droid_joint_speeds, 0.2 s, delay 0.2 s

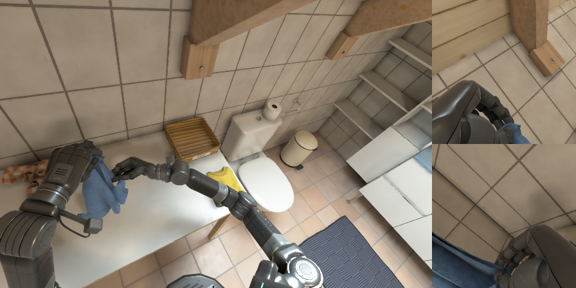R joints 67 9 -51 78 76 -30 66, 587 166 289, -17 98 -11, 98 17 0, 0, tips 16 43 122, 21 56 125, 4 55 124, -12 52 122, -27 54 110. L joints 77 34 -11 102 65 -78 5, 553 199 476, 58 -41 -71, -58 40 -71, 0, tips 15 -41 123, 21 -56 126, 4 -55 125, -12 -50 122, -27 -52 110. Torso joints 248. Base. Camera 179 183 994, 45 -47 -76, -48 -84 23

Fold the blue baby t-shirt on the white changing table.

[0.02, 0.15, -0.01, 0.20, -0.25, -0.12, 0.18, 0.99, 0.000, 0.000, 0.000, 0.000, 0.000, 0.000, 0.000, 0.000, 0.000, 0.000, 0.000, 0.000, 0.000, 0.000, 0.000, -0.04, 0.02, 0.01, 0.04, -0.02, -0.01, 0.06, 1.00, 0.000, 0.000, 0.000, 0.000, 0.000, 0.000, 0.000, 0.000, 0.000, 0.000, 0.000, 0.000, 0.000, 0.000, 0.000, 0.000, 0.000, 0.000, 0.00]
